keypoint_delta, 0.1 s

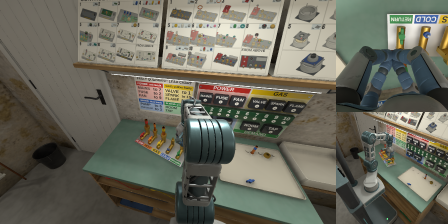R 97 577 441, 1 100 0, -24 0 97, 0, tips 0 -10 158, 10 0 158, 0 10 159, -9 0 159. Base. Camera 735, 0 61 79, 100 0 0

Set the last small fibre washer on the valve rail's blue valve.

R465487536497500505499500496t500526482i463500471m500461469r538500470 B500500500
